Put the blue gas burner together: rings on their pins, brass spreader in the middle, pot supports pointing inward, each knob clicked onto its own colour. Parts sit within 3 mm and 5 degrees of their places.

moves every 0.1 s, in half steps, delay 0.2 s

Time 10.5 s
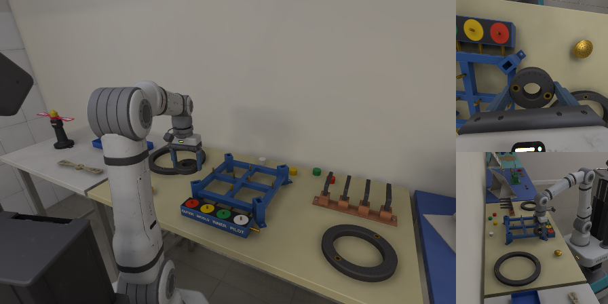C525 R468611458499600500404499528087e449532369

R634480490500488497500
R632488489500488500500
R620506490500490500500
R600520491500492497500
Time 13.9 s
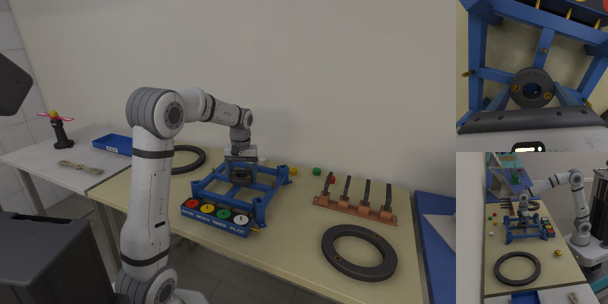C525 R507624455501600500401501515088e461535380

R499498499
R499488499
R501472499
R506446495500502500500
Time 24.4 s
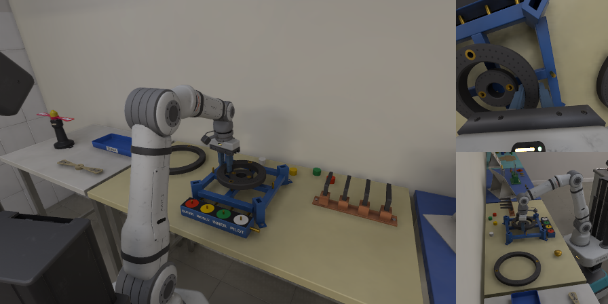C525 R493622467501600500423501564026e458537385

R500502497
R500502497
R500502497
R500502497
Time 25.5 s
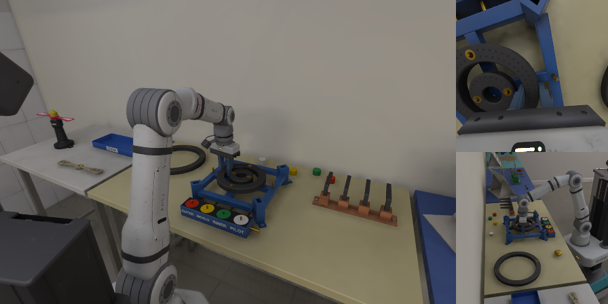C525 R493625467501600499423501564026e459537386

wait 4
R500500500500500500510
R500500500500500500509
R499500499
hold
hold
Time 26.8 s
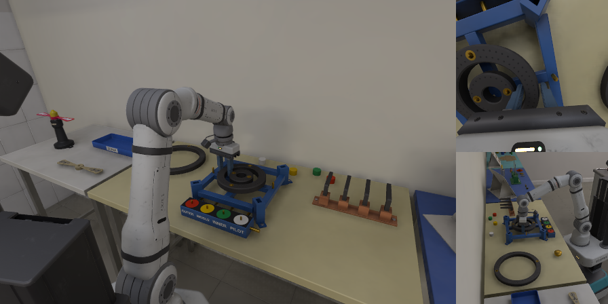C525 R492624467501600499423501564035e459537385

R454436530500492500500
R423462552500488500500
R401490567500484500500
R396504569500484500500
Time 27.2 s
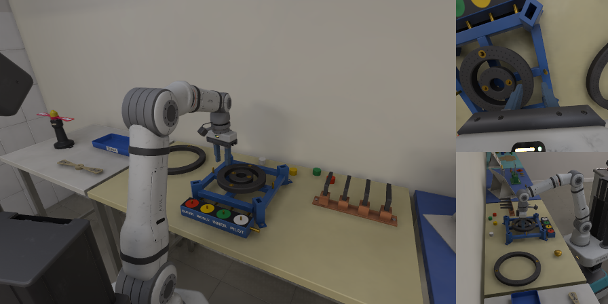C525 R483611473501600500420501560046e456537386

R396510569501484501500
R396512569501484501500
R396512569501484501500
R396512569501484501500
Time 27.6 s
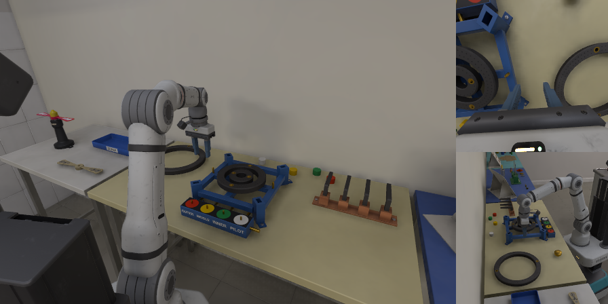C525 R464612486501600500414501551046e451540397

R397512571501484501500
R397512571501484501500
R396512569500484500500
R397510568500484500500
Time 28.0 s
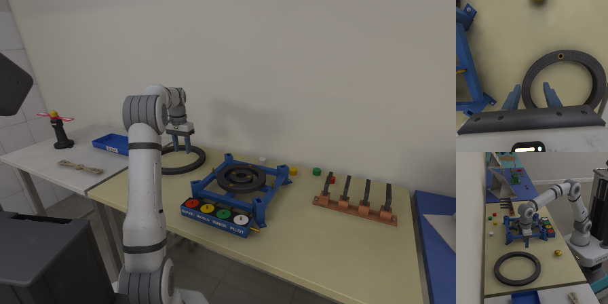C525 R441615501501600500409501541046e444548411

R396512569501484501500
R398512570501484501500
R406516563501486501500
R419520554501488501500
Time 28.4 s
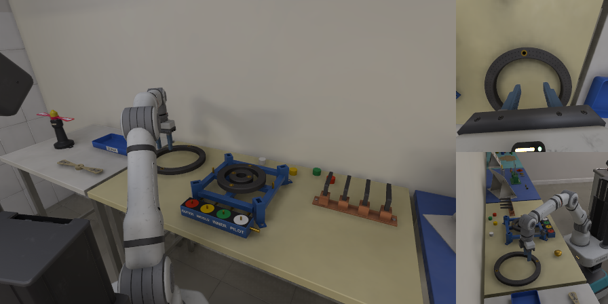C525 R419617516501600500404501529046e433562427

R444524537501492501500
R471530521
R491520508501498501500
R499508501
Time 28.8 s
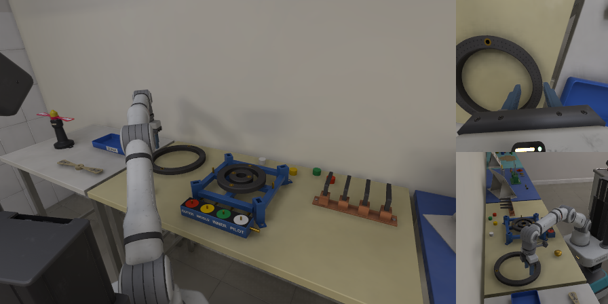C525 R404622526501600500402501522046e426576437

R500502500500500500500
hold
R500500500
hold
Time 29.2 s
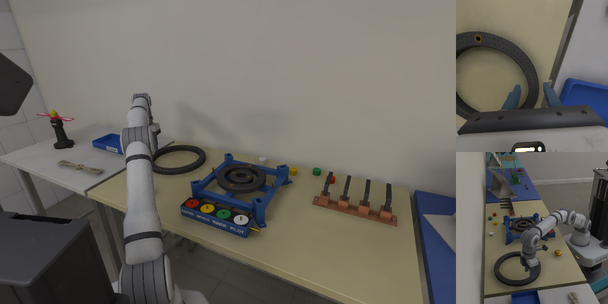C525 R403624526500600500402500522046e426576437

hold
R501506504
R501514507500498500500
R502530511
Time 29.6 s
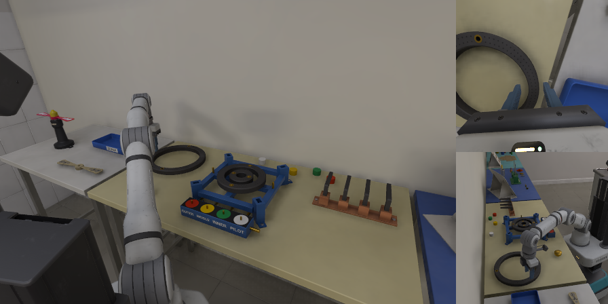C525 R403625527500600501402500522046e426576437

R502540514500498500500
R502544511
R501540507
R501530501
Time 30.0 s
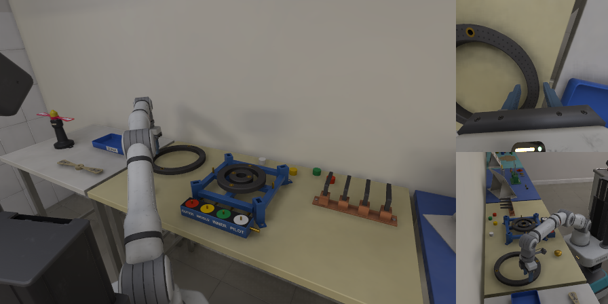C525 R403632529500600500402500520046e426580439

R500520500500500500467
R500510500
R500504500
hold
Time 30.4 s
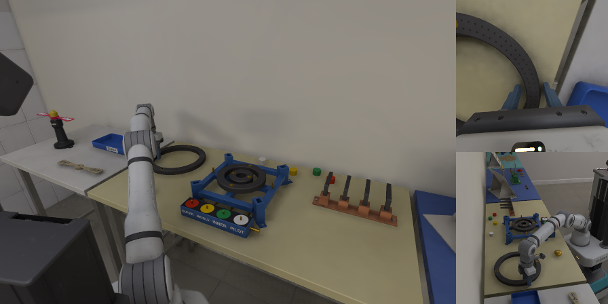C525 R404637530500600500402500520042e426580440

R501498499
hold
hold
R501490499500500503500
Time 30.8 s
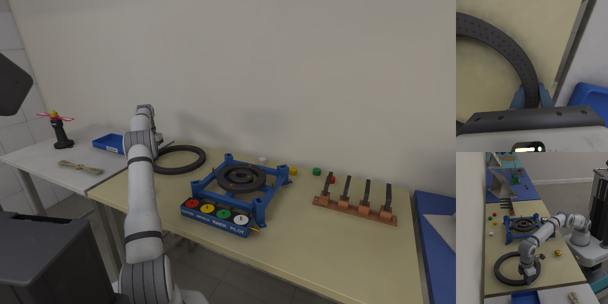C525 R403638530500600500402500520027e426580439

R501480499501500507500
R501462499502500514500
R501446499505500520500
R506432497506500527500
R511418498505500530500
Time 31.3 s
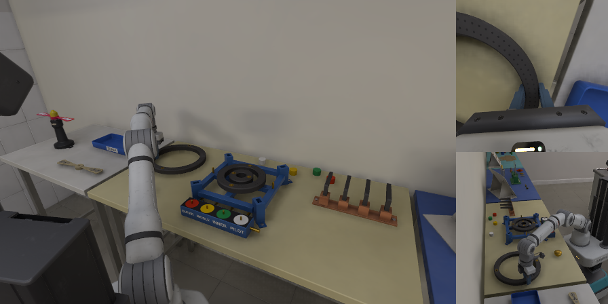C525 R404634530494600502402494520027e429576438

R517414495507500532500
R522416494507500532500
R527418492507500532500
R533422492507500532500
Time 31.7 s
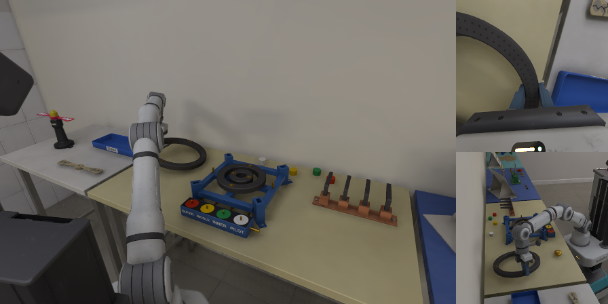C525 R407616529468594507408467519027e438569433

R537424491508500530500
R540428491508500530500
R544430490508500530500
R547432487508500530500
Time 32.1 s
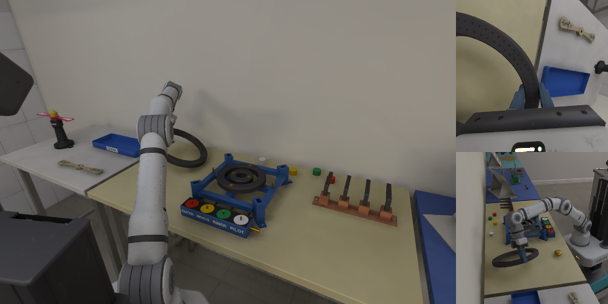C525 R414601528445583511419444517027e447563429

R552436486507500529500
R555440486507500529500
R557444486507500529500
R559448485507500529500
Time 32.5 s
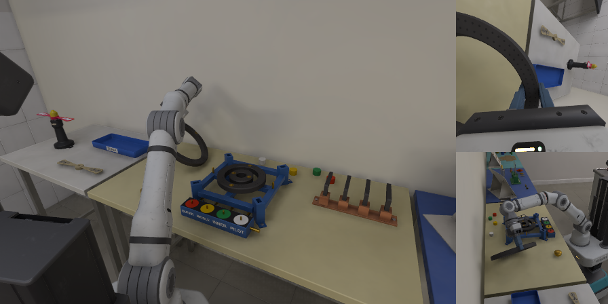C525 R423590526428568514433427514027e456560425

R557454486507502526500
R555460486504502523500
R547462487503500519500
R540464488504500513500
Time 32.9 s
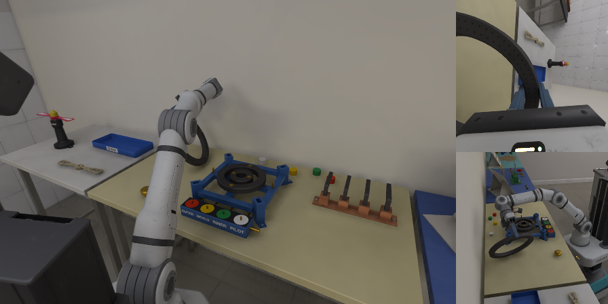C525 R435581524414548518453412510027e464559423

R533466489505500509500
R528470489503500506500
R519478491501500501500
R512484495500500500500
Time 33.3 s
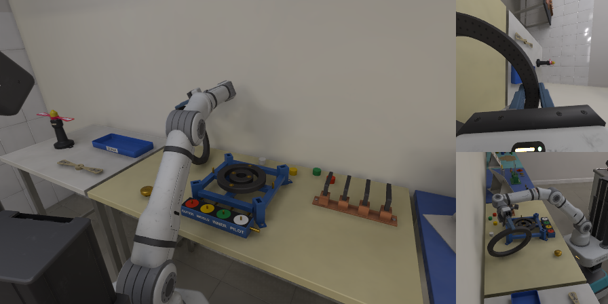C525 R444575522409536519465407507027e469560422

R506488495501500499500
hold
R500490494
hold
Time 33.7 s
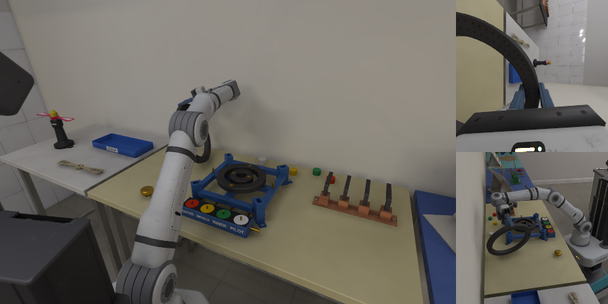C525 R445574522408534519466406507027e470560422

hold
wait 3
R502490493
hold
R502490493
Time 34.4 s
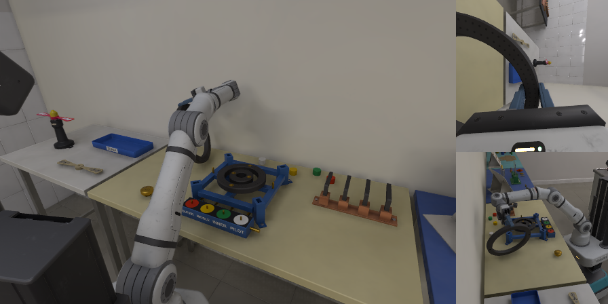C525 R445574522408534519466406507027e470560422

hold
hold
R500484494
R500476494
R500464494
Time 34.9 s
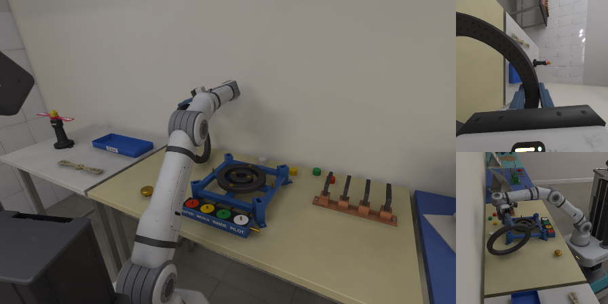C525 R445574521408535519466406507027e470560422

R502454496
R503438495
R503424492501502499500
R509416484503512497500
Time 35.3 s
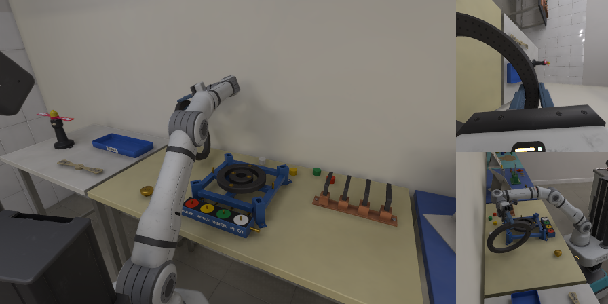C525 R445567521408535519466406508027e470561423

R516418473503520497500
R525434459503528497500
R530462452502536496500
R534482448502538496500
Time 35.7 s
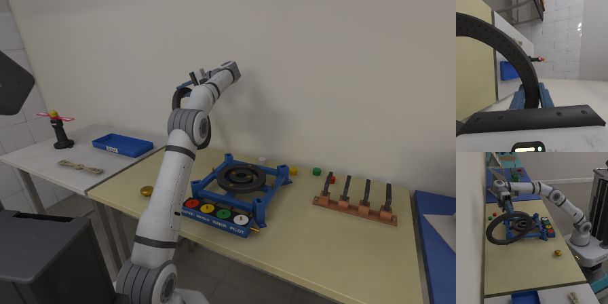C525 R447552518410534529468406510027e469552413

R534486445500538494500
R537490445497538494500
R537490443499536493500
R540490443500536494500
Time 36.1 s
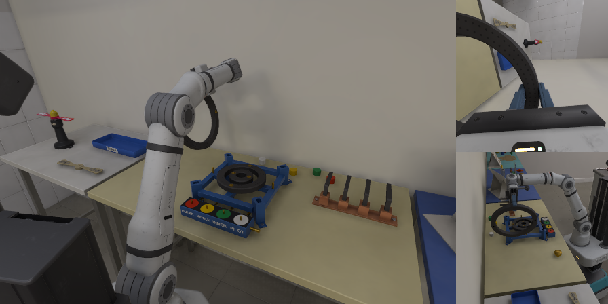C525 R456550507426534558472406519027e461538388

R541490444500538494500
R540490443499538496500
R540490440499536496500
R544490442500536497500
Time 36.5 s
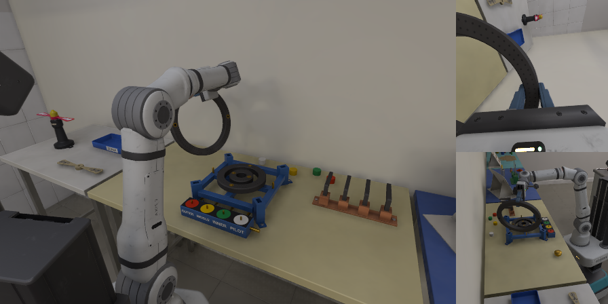C525 R465550496447534577477406526027e453532368

R544492442499536496500
R543492443497538494500
R544492444496538496500
R545494446496536496500
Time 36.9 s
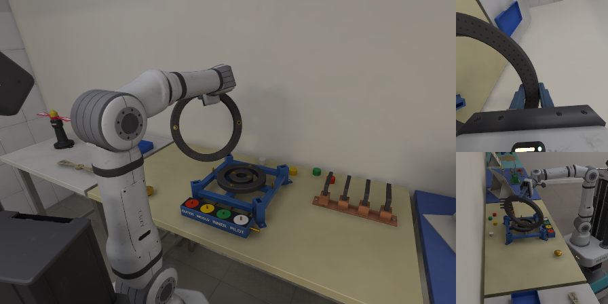C525 R473550485468535588483406531027e444532352

R548496449495536497500
R550496447493536495500
R550496447492536497500
R554496446492536497500
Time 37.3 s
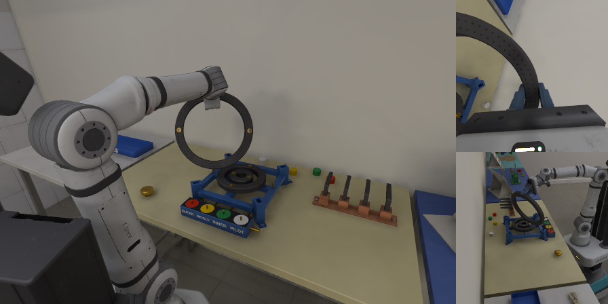C525 R483551475495538593492408537027e436533340

R555496445493538498500
R557498444493536498500
R554502443493532498500
R546516453493526498500
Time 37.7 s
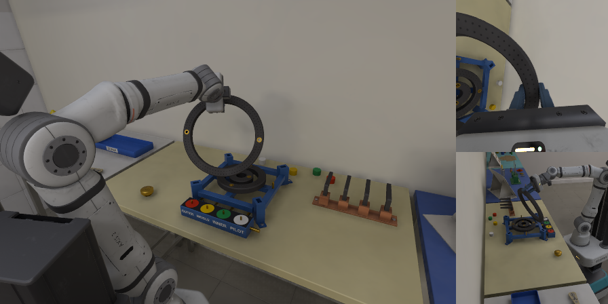C525 R497553462525542587504410543027e431535333

R533530465494520500500
R520538480493512501500
R508534491
R502522496
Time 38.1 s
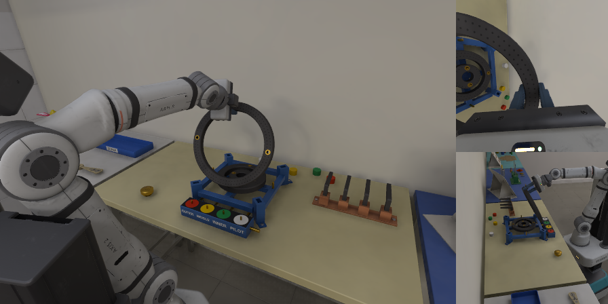C525 R504558455538543582510410542027e428536331

R499512496
R499504493
hold
hold
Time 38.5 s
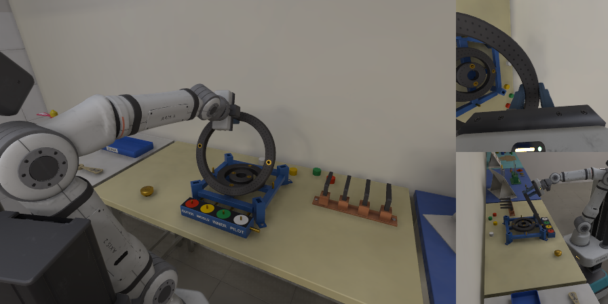C525 R504564454538544581511410543027e428536331

hold
R500494497494500503500
hold
R499492496494500503500
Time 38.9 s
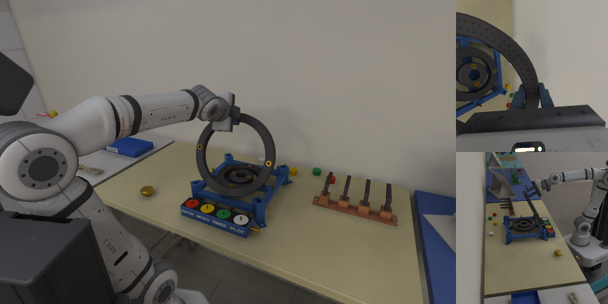C525 R504564454538545581511411544027e428536331

hold
hold
hold
hold
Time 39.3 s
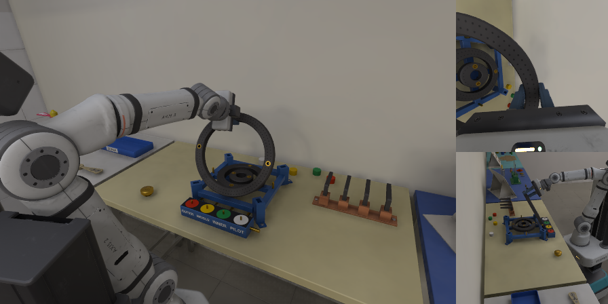C525 R504564455538545581512411544027e429536331

R500496494493500501500
R500496497
hold
hold
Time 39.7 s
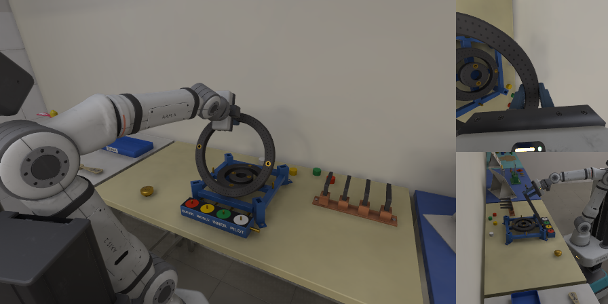C525 R505565455538546580512412545027e429536331

hold
hold
R500498497
R500504497496500504500
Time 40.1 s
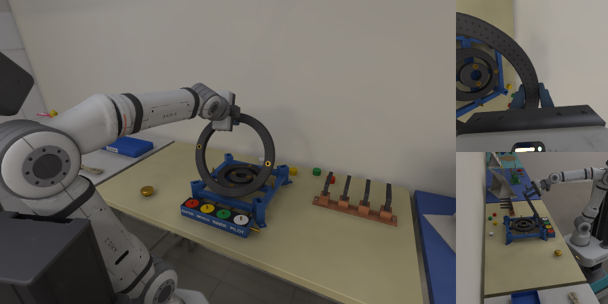C525 R504565455538546580512412545027e429536332

R500506497
R499502496
R501502499494498500500
R503502503491498502500
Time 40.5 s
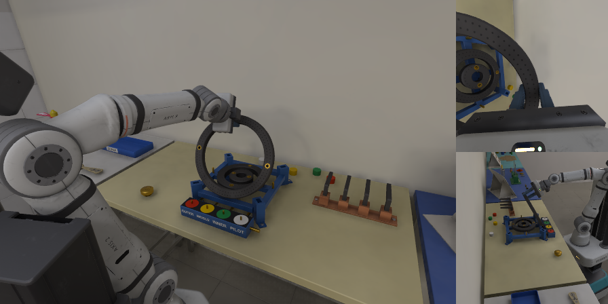C525 R505567455538546580513412545027e429536332

R507506510487500504500
R510510518486500505500
R515516529483500508500
R518522535480500510500
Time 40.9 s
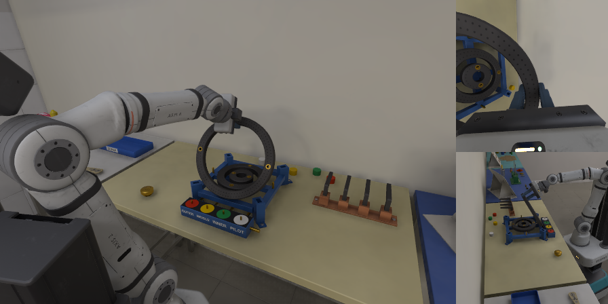C525 R506569458536552577515415550027e433534336

R519528542477500510500
R519532542477500510500
R520538544477500510500
R520542541475500511500
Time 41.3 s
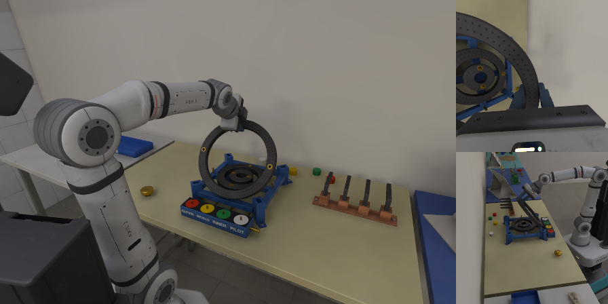C525 R510577467531567567522426564027e442532349

R518544538477498510500
R516544536480498507500
R515546532481500506500
R515550529481500506500
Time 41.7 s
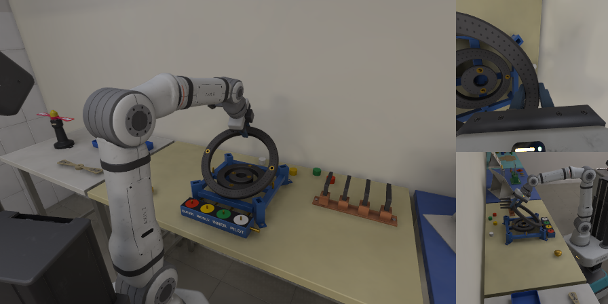C525 R514588476524582553528442577027e452532366

R511552525484498506500
R510548520486498505500
R509544516488498505500
R508536515491500502500
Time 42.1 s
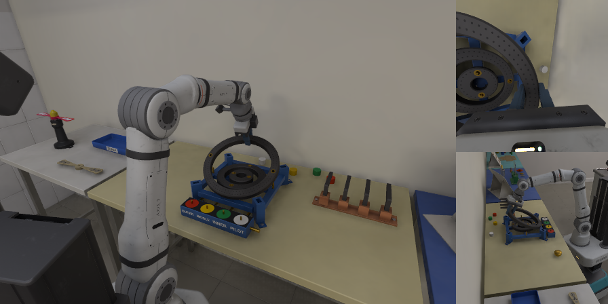C525 R517600481517591537531460586027e460535380

R505528509496500498500
R503520506500500497500
R501512504503498497500
R501504504503498497500
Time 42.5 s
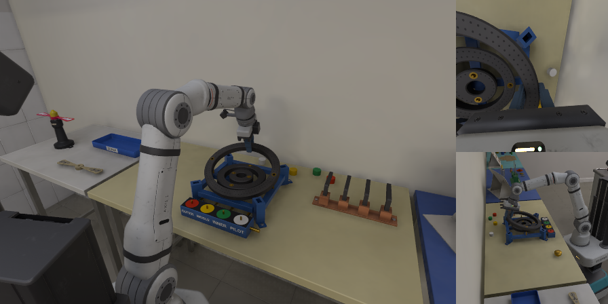C525 R518607483513595528533469589027e464538387

R503498503
hold
hold
hold
hold
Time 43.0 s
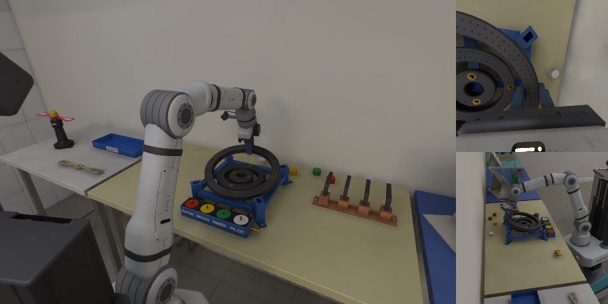C525 R518609484512596527533471590027e465539388

R501490504
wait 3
R500494500
R499496499503502497500
R497496497499502499500
R496496496496502501500
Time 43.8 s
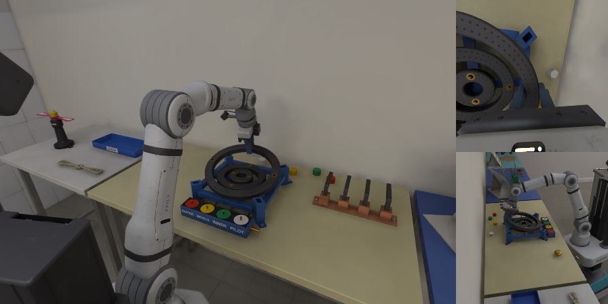C525 R518608484513595527533470590027e465539388

R496498493496502501500
R497500494496500501500
R499504499496500501500
R500504500496500501500
